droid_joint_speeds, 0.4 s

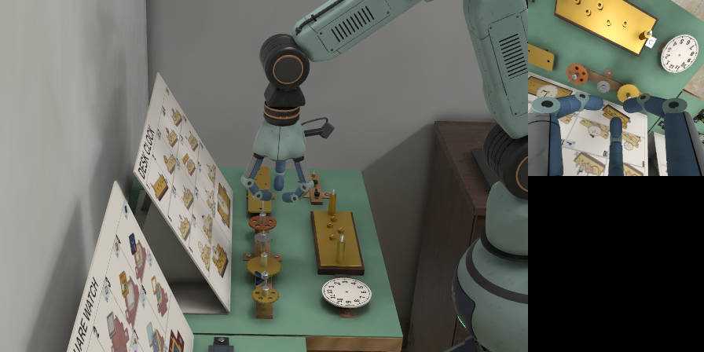R joints -7 4 110 -2 55 -77, 399 45 943, 0 0 -100, 10 99 0, 28, tips 0 -28 133, 17 10 133, -17 10 133. Torso joints 166. Base. Camera 469 1387 1687, -3 -89 -46, -100 1 4

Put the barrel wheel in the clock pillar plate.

[-0.20, 0.25, -0.09, -0.06, -0.15, 0.30, 0.87, 0.000, 0.019, -0.003, -0.010, -0.005, -0.003, 0.010, -0.005, -0.003, 0.000, 0.000, 0.000, 0.000]
